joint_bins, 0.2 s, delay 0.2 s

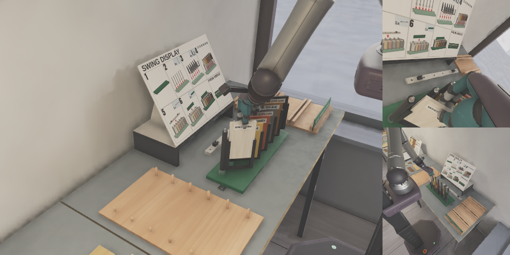R joints -61 58 -12 102 134 -42 -35, 416 236 203, 4 -5 -100, 61 -79 6, 2, tips 15 37 124, 25 53 126, 6 55 125, -10 43 56, -22 42 51. Torso joints 955. Base. Camera 31 1121 773, 47 -71 -53, -83 -56 1

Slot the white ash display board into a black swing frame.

127 133 127 125 128 130 130 0 128 128 128 128 128 128 128 128 128 128 128 128 128 128 128 128 128 128 128
